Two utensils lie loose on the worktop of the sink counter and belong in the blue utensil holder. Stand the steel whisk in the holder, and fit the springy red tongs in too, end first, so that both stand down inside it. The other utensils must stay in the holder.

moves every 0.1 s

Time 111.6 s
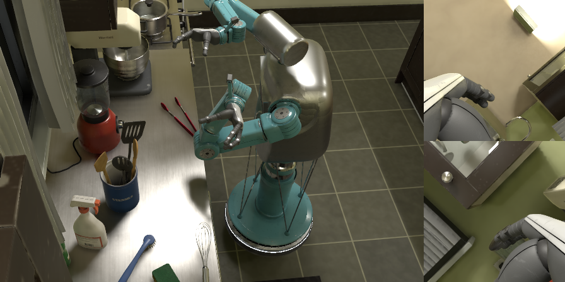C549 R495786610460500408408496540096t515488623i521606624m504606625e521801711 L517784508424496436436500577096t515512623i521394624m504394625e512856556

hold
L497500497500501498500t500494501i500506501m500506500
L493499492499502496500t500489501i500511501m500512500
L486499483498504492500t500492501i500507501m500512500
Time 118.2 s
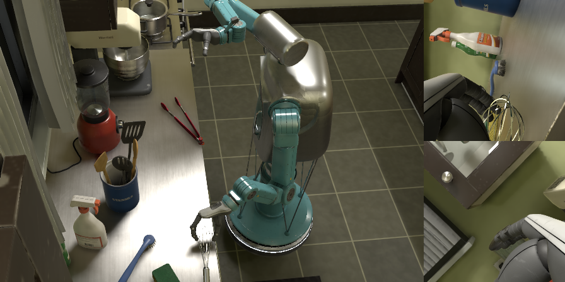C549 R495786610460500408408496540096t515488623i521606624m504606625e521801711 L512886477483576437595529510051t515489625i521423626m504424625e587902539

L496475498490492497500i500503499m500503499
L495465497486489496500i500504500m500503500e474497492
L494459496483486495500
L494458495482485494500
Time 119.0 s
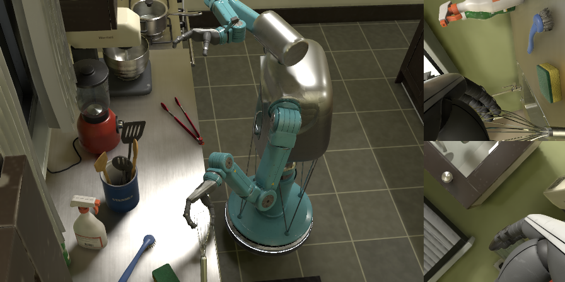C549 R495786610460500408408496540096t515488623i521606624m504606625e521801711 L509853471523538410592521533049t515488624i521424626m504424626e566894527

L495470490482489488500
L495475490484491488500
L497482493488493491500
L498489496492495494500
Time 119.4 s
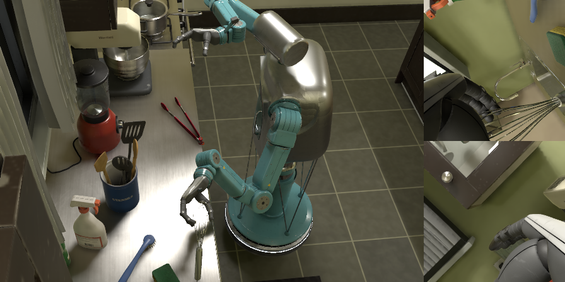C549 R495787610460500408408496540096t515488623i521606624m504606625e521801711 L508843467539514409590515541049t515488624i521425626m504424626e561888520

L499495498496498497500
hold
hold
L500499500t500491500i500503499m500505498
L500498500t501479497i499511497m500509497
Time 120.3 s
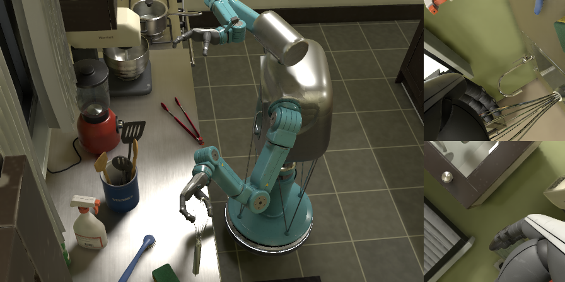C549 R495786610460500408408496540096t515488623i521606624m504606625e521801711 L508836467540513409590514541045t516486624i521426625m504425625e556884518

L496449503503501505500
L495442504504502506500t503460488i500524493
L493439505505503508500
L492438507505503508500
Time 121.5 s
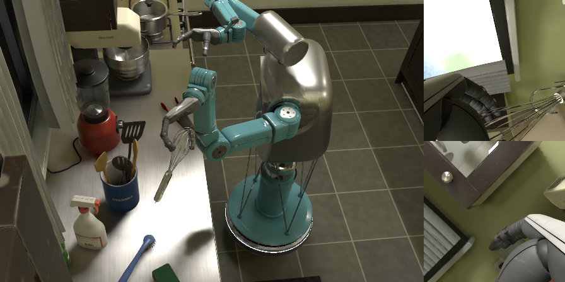C549 R495786610460499408408496540096t515488623i521606624m504606625e521801711 L491766481519544412588532535045t515486624i522427625m504426625e517819529

L470457529504507505500
L468462532504508505500
L465469535503509504500
L463476538503510503500
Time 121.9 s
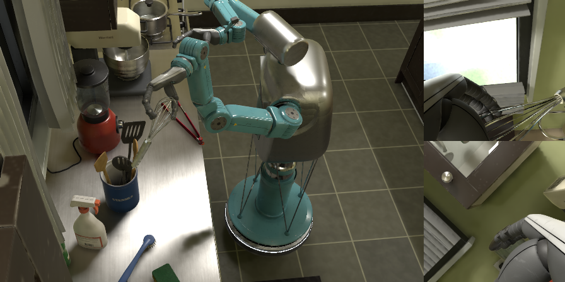C549 R495786610460499408408496540096t515488623i521606624m504606625e521801711 L477750495507551414589535528045t515486624i522427625m504426625e517799543

L462486540502512503500
L462495541501514504500
L463507541499515504500
L465517541498515503500
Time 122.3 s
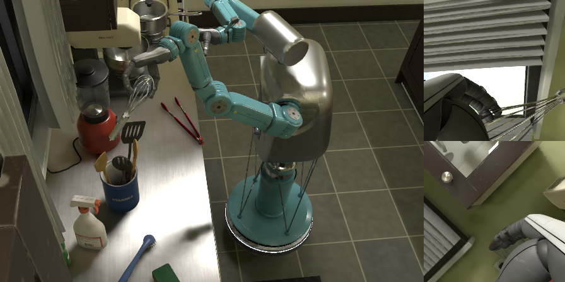C549 R495786610460500408408496540096t515488623i521606624m504606625e521801711 L460747512489552415591539512045t515486624i522427625m504426625e517794554

L465528537497513500500
L466535532497512496500
L466540524496509492500t505460488m500517494
L466544517495506489500
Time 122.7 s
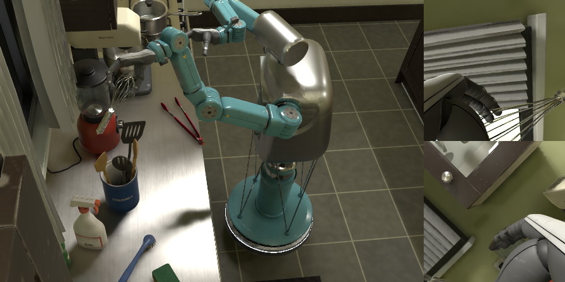C549 R495786610460500408408496540096t515488623i521606624m504606625e521801711 L445761526477549416594535494045t515486624i522427625m504426625e511806558

L466548510494503485500
L466549504494501483500
L471545499494499484500
L476538497495498487500
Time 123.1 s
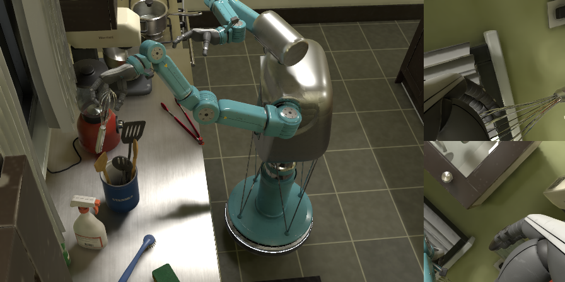C549 R495786610460500408408496540096t515488623i521606624m504606625e521801711 L432781528487545412599512491045t516486624i522427625m504426625e510811561

L483528497497498490500
L489518498498498493500
L495508499
hold
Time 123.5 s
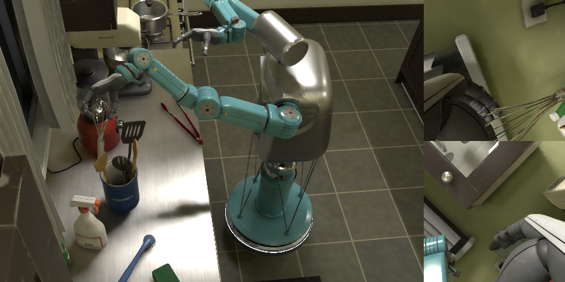C549 R495786610460500408408496540096t515488623i521606624m504606625e521801711 L427789527494543410600500494045t517486624i522427625m504426625e511808562

L500500500
hold
L501500499
L502502497501500498500
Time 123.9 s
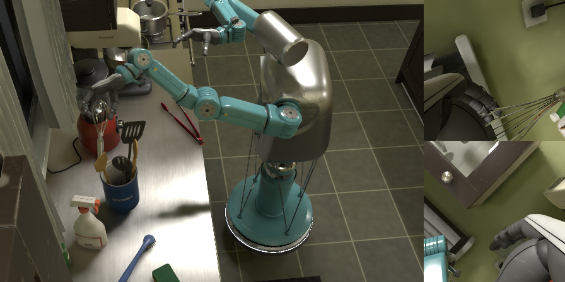C549 R495786610460500408408496540096t515488623i521606624m504606625e521801711 L427789527494543410600501493045t517486624i522427625m504426625e510809562

L503505494502500496500
L502511492503499494500
L501518491503499493500
L498526493503499494500t502460488
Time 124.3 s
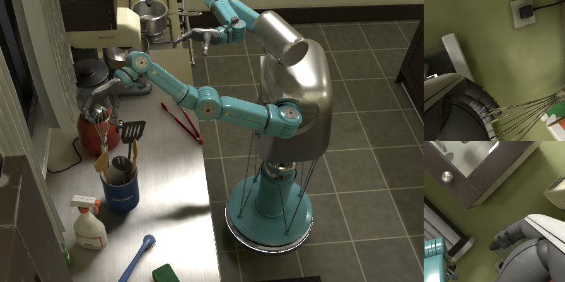C549 R495786610460500408408496540096t515488623i521606624m504606625e521801711 L428794524498547412600493494045t517486624i522427625m504426625e511807561

L494532495502499495500
L492535497502498496500
L493535498501498496500
L494535498501498496500
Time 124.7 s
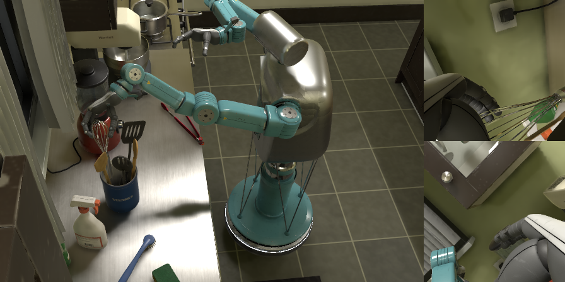C549 R495786610460500408408496540096t515488623i521606624m504606625e521801711 L425809522503549413599486496045t516486624i522427625m504426625e509813560

L494535497501499496500
L495535497501499496500
L496534498501498496500
L497531499501498497500
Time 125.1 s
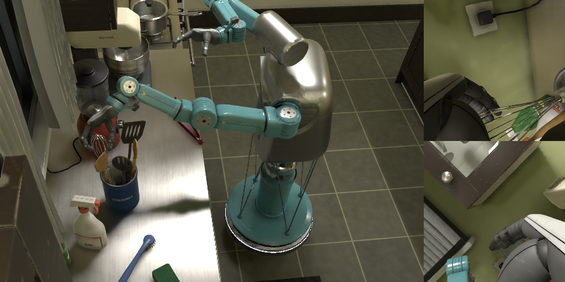C549 R495787610460500408408496540096t515488623i521606624m504606625e521801711 L423824521508550414598481498045t516486624i522427625m504426625e508819560

L497527500501499497500
L498523499
L499517499500499498500
L499513499
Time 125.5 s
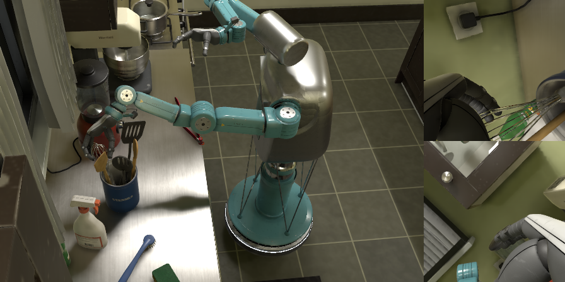C549 R495787610460500408408496540096t515488623i521606624m504606625e521801711 L422834521512551414597477500045t516486624i522427625m504426625e508823560

L499507500
L500504500
hold
hold
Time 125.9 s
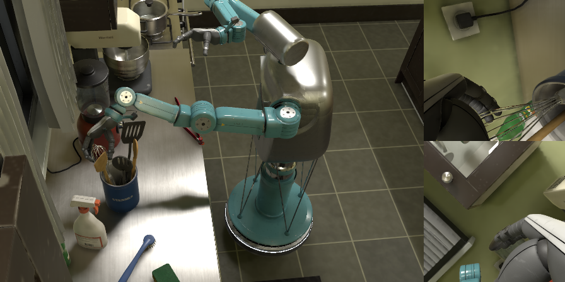C549 R495786610460500408408496540096t515488623i521606624m504606625e521801711 L422835521512550414597477500045t515486624i522427625m504426625e508823560

hold
L500501500
L500500500500500501500
L500498500
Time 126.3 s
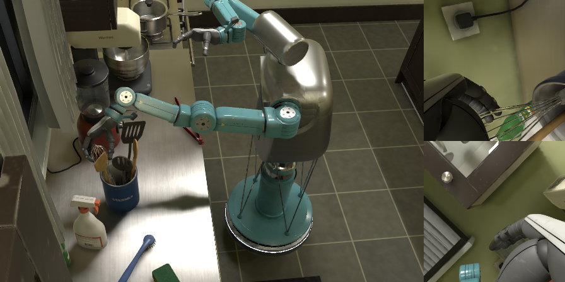C549 R495787610460500408408496540096t515488623i521606624m504606625e521801711 L422835521511550414597478500045t514486624i522427625m504426625e508824560

L501497499500500501500
hold
L500499500
hold
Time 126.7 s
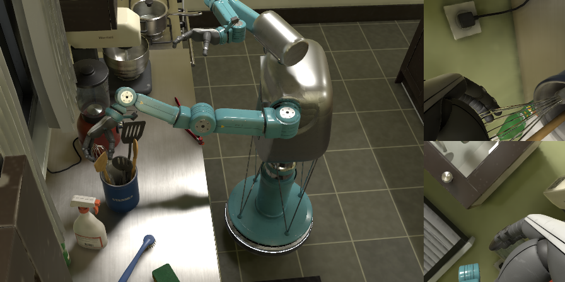C549 R495786610460500408408496540096t515488623i521606624m504606625e521801711 L422835521511550414598478500045t515486624i522427625m504426625e508825560

hold
L500501501499500501500
L500502502498500501500
hold
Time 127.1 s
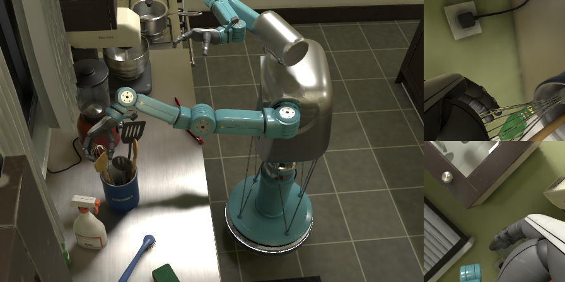C549 R495786610460500408408496540096t515488623i521606624m504606625e521801711 L422835521511549414598479500045t515486624i522427625m504426625e507827560

hold
hold
Lt502479496i499512497m501509497
R500500501 L499499500t500501500i500501500m500501500
Li500499500m500499500
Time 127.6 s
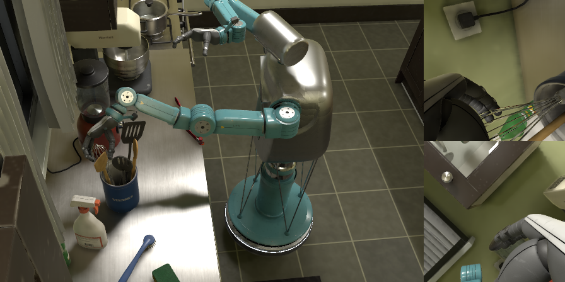C549 R495786610460500408408496540096t515488623i521606624m504606625e521801711 L422835521511549413598479500046t515488624i522427625m504426625e507826560

Lt500501500i500498500m500498500
Lt499500500i500498500m500498500
Lt500501500i500497500m500497500
Lt500505500i500491500m500492500
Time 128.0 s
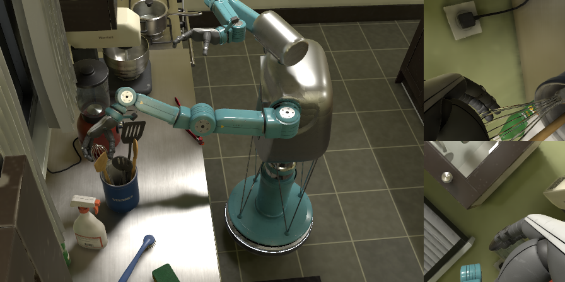C549 R495786610460500408408496540096t515488623i521606624m504606625e521801712 L422835521511549413598479500052t515490624i522423625m504422626e507826560

Lt500509500i500487500m500487500
Li500487500m500487500
R501500501 Lm500492500
R502499505502498499500 L500497501500501501500t500501500
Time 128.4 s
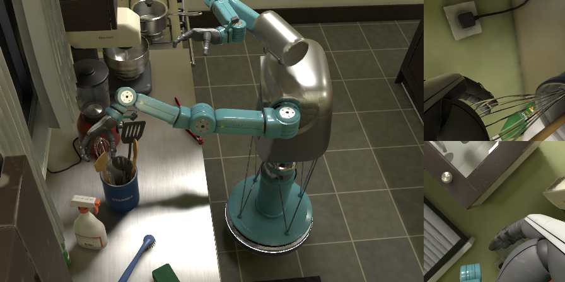C549 R495787610461500408408496539096t515488623i521606624m504606625e521801712 L422834521510549413598479500074t515498624i522409625m504409626e507826560

R505497512505497498500 L501493503i499499500
R509495523509494497500 L501486505500501501500
R513494532512491496500 L501478507499501501500
R516492542515489495500 L504470508499501501500
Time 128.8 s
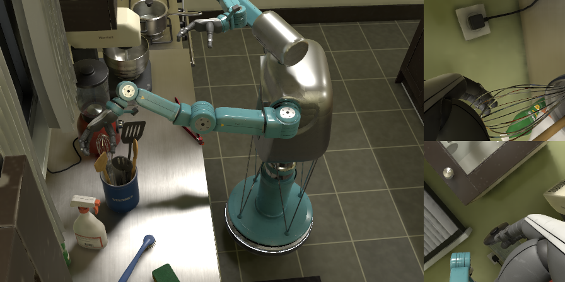C549 R500785621470515406404496529096t515488623i521606624m504606625e528801724 L422827523508548413598481499074t515498624i521409625m504409626e508824561

R518491546517488494500 L506465508500501501500
R518491543516488494500 L510460508500501501500
R516492536514489495500 L514457509
R512495526511492496500 L518456511
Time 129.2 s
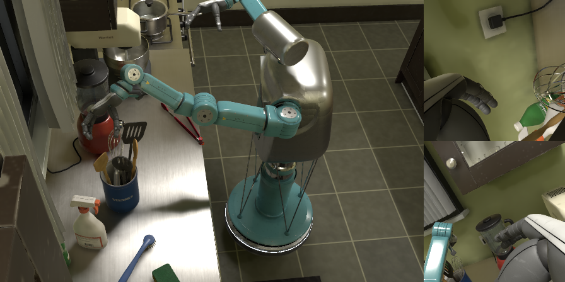C549 R507782638487536408401498513096t515488623i521606624m504606625e543803741 L427810527507548413598482497074t515498624i521409625m504409626e509815562

R508497517507495497500 L519458511500499499500
R504499508504497499500 L517467509
R501500502 L512478506
L505490503500499500500
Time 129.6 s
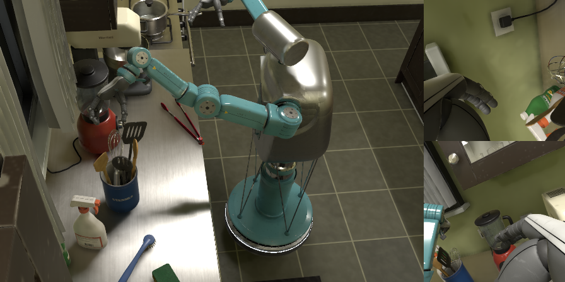C549 R509782641491541409400499509096t515488623i521606624m504606625e545804743 L433798531508548413598481498074t515498624i521409625m504409626e511808565

L501497501
hold
hold
L500499502502502501500t500503500i500497500m500497500
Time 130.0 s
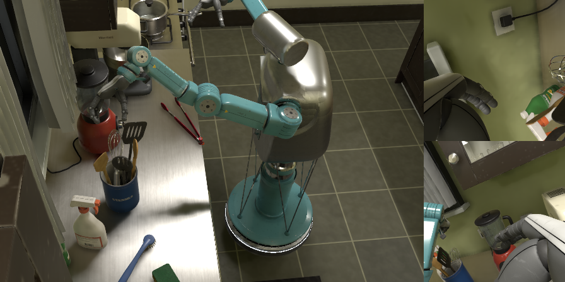C549 R509782641491541409400499510096t515488623i521606624m504606625e545804743 L433797531508549413598482499074t515498624i521409625m504409626e511806565

L501496506504503503500t500508500i500491500m500491500
L502493510506506506500t500513499i500487499m500486500
L503491514509508508500
L504490519511511510500
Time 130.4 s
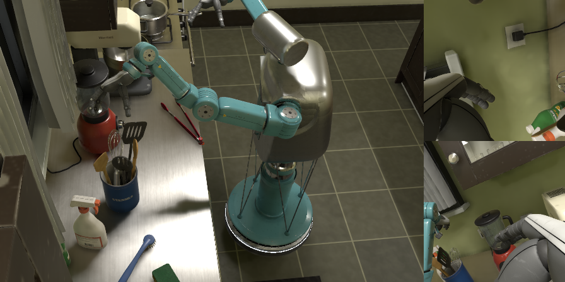C549 R509782641491541409400499510096t515488623i521606624m504606625e545804743 L434794536494558419599492487096t515510624i521396624m504395626e510811564

L504488524511513513500
L505489528511515514500
L505491530510515515500
L506493533508515515500
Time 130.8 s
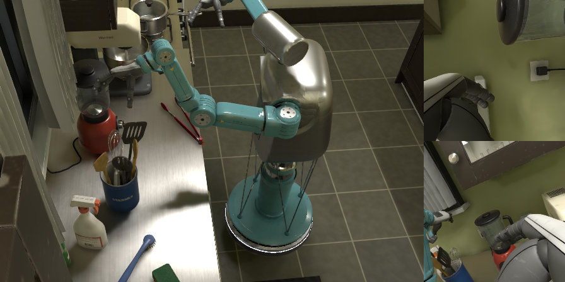C549 R509782641491541409400499509096t515488623i521606624m504606625e545804743 L435790549464565433593516467096t515511623i521395624m504395626e508821565

L507495536506516515500e498529501
Re503498501 L508498540503517516500e499531491
L508502542501517515500e500531485
L509505546500518514500e502529483
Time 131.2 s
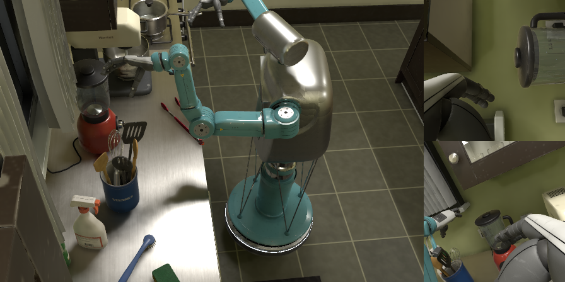C549 R509782641491541409400499509096t515488623i521606624m504606625e546803743 L437790567436556447576537446096t515511623i521395624m504395626e507834563

L509509549498518514500e503527480
L510513551495519513500e505524476
L510517552493519511500e505520476
L511520551492520509500e506520485
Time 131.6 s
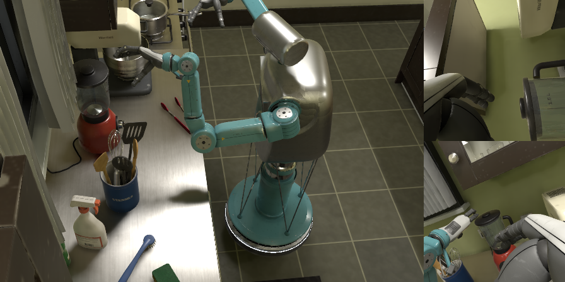C549 R509782641491541409400499509096t515488623i521606624m504606625e546803743 L441794589415538464551543426096t515511623i521395624m504395626e509844554

L512524551490520507500e506522495
L513526549489520506500
L513528546488520504500
L513530542488520502500
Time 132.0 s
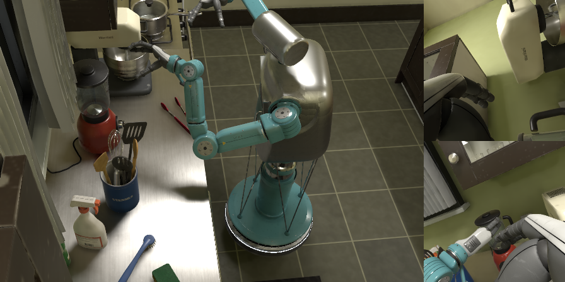C549 R509782641491541409400499509096t515488623i521606624m504606625e546803743 L446805610405527486523532408096t515511623i521395624m504395626e512853553

L514531539488520500500
L515533535487520498500
L515533532487520497500
L515534528487520496500
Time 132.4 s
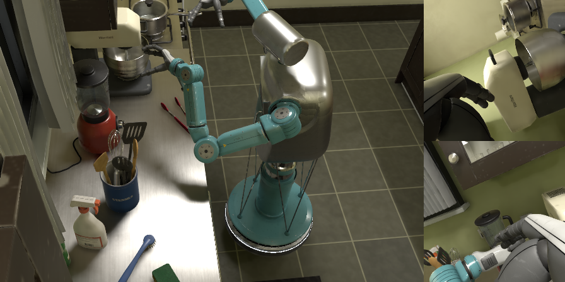C549 R509782641491541409400499510096t515488623i521606624m504606625e546803743 L452819626405529508496514401096t515511623i521395624m504395626e513856551

L515534525488520494500
L515535521488519493500
L515534519489519492500
L516535515489519491500
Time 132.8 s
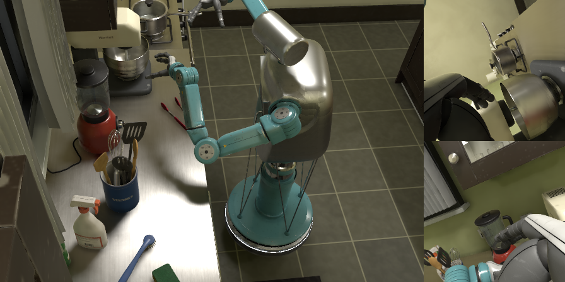C549 R509782641491541409400499510096t515488623i521606624m504606625e546803743 L459834636414542528469499405096t515511623i521395624m504395626e513856550

L516535513489519491500e500502503
L515535510489519490500
L515536509490519489500
L516536506490519488500
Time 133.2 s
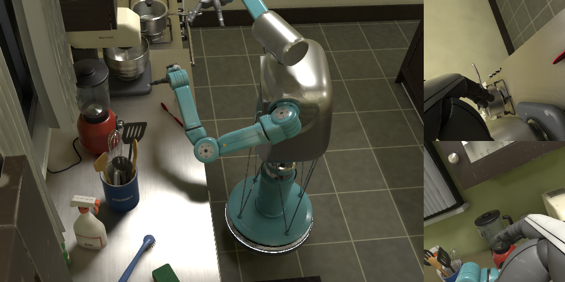C549 R509782641491541409400499510096t515488623i521606624m504606625e546803743 L467850640431559542443492418096t515511623i521395624m504395626e513857551

L516536503491518487500
L515536501491518487500
L514536500491517487500
L513531500492515488500
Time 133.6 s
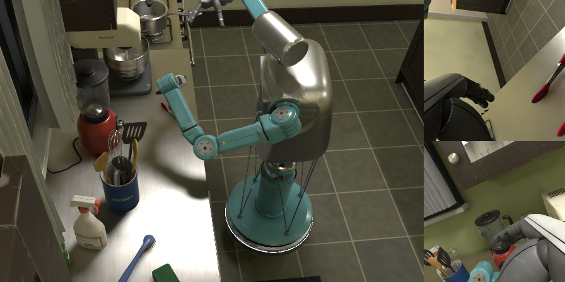C549 R509782641491541409400499510096t515488623i521606624m504606625e546803743 L474866641456575549423495437096t515511623i521395624m504395626e513858555

L511526499493512490500
L508519498495509493500
L505513498497506495500
L503507499
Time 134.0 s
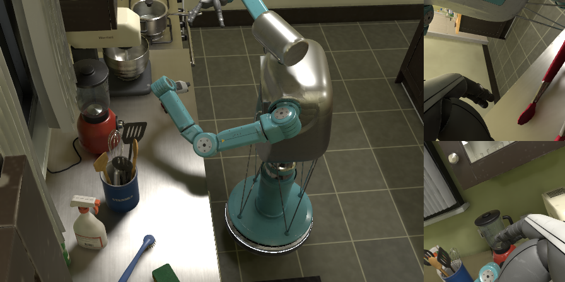C549 R509782641491541409400499510096t515488623i521606624m504606625e546803743 L478874640469582548415500447096t515511623i521395624m504395626e513859558

hold
hold
L500499500500500500500
L499501501t500498501i500502501m500502500
L498507503
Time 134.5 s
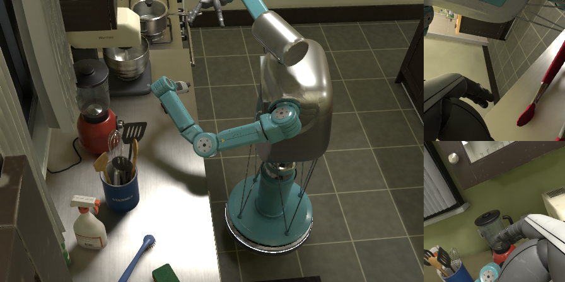C549 R509782641491541409400499510096t515488623i521606624m504606625e546803743 L478874641469582548415500447096t515511623i521395624m504395626e513859559

L497514504
L495523506
L493529508
L493528508
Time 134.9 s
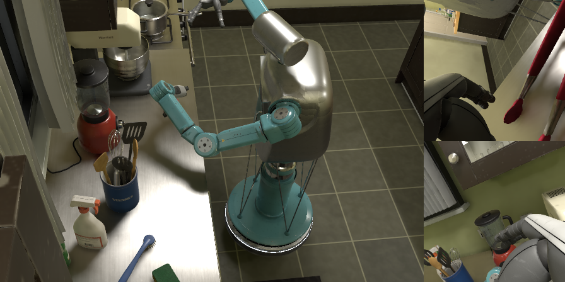C549 R509782641491541409400499510096t515488623i521606624m504606625e546803743 L476883643470582548415500447096t515509624i521397625m504396626e514862561

L495523507
L497516505
L498510504
L499505502
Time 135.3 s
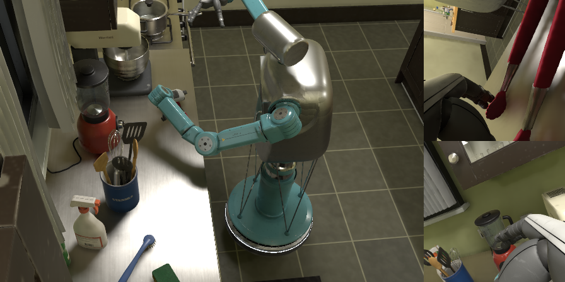C549 R509782641491541409400499510096t515488623i521606624m504606625e546803743 L474890645469582548415500447096t515509624i521397625m504396626e515864564

hold
hold
hold
L501499497i500504500m500505499
L502499495i500510500m500510499
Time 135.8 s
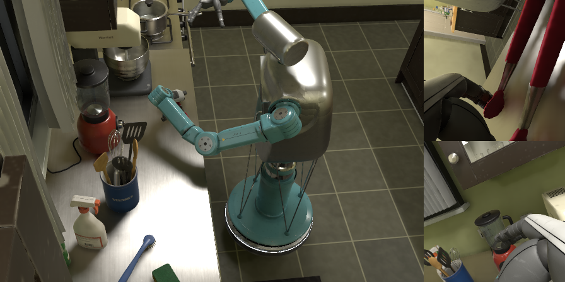C549 R509782641491541409400499510096t515488623i521606624m504606625e546803743 L474891645469582548415500447096t515509624i521398626m504397625e515864564

L502499497i500511500m500512500
Li500510499m500513500
Li500511500m500513500
Li500512500m500512500
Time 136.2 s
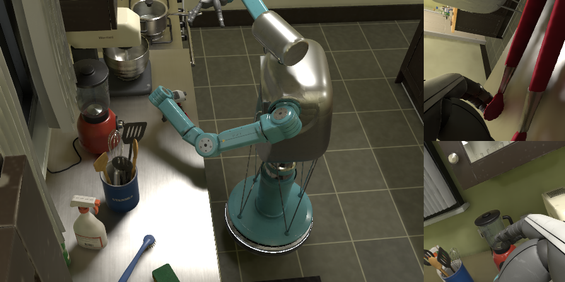C549 R509782641491541409400499510096t515488623i521606624m504606625e546803743 L475890644469582548415500447081t515509624i521412625m504413625e516864563

Li500513500m500504500
Li500512500m500497500
Lt500492502i500502500m500502500
Lt500474504i500509499m500508499
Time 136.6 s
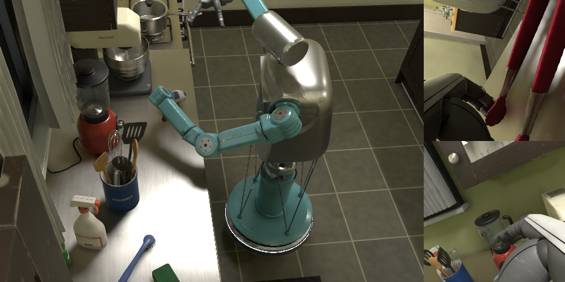C549 R509782641491541409400499510096t515488623i521606624m504606625e546803743 L475890645469582548415500447074t515509624i521424626m504415625e516864563

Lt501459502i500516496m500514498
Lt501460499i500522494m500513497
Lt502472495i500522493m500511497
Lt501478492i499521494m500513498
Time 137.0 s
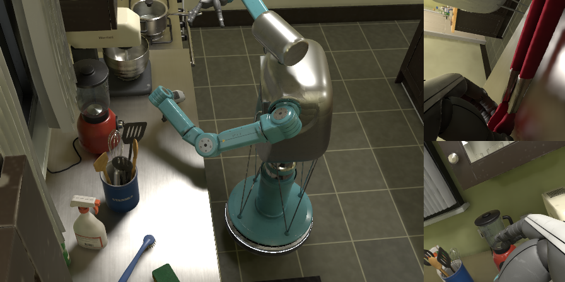C549 R509782641491541409400499510096t515488623i521606624m504606625e546803743 L474890644469582548415500447018t516469626i521441621m504431622e516864563

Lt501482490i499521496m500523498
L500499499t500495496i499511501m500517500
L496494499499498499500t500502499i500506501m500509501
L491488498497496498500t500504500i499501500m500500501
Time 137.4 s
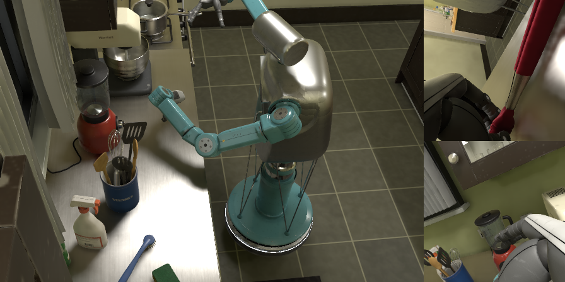C549 R509782641491541409400499510096t515488623i521606624m504606625e546803743 L474890644469582548416500446003t515468622i521450624m504449623e515864563

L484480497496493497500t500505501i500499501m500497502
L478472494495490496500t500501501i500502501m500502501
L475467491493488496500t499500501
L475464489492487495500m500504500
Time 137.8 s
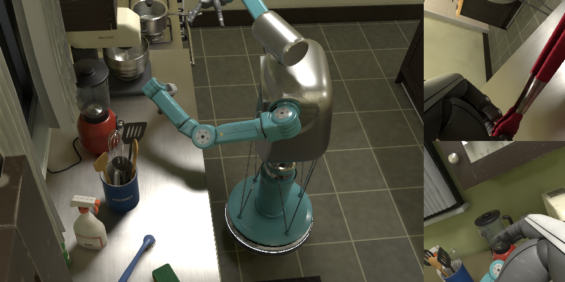C549 R509782641491541409400499510096t515488623i521606624m504606625e546803743 L465879641468587537424500435011t515474624i521449626m504448625e511854566

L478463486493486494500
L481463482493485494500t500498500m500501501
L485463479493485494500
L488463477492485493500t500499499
